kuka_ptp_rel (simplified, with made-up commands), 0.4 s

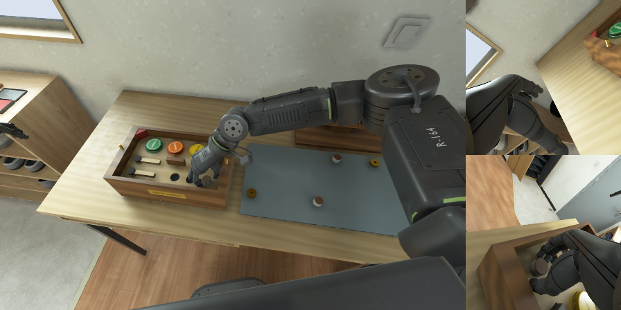R joints 86 27 -111 99 109 -39 -44, 421 19 972, 0 -2 -100, -22 97 -2, 33, tips 12 16 105, 20 62 106, 6 62 105, -8 33 55, -18 33 50. L joints 125 86 -132 93 99 -47 -13, 500 480 1091, 0 0 -100, -97 26 0, 81, tips 13 10 103, 18 -89 104, 3 -90 105, -11 -90 102, -24 -88 86. Torso joints 833. Base. Head -9 54. Camera 126 -9 1493, 57 -9 -81, -15 -99 0

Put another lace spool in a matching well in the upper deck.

R: PTP_REL {A1 5.40, A2 3.20, A3 0.43, A4 4.33, A5 2.19, A6 -1.56, A7 3.00}
R: GRIP(35.0)
R: SET_index({index_x -1.0, index_y 0.9, index_z 0.0})
R: SET_middle({middle_x 0.0, middle_y 0.9, middle_z 0.0})
L: PTP_REL {A1 -0.04, A2 0.04, A3 -0.04, A4 0.08, A5 -0.07, A6 0.10, A7 0.05}
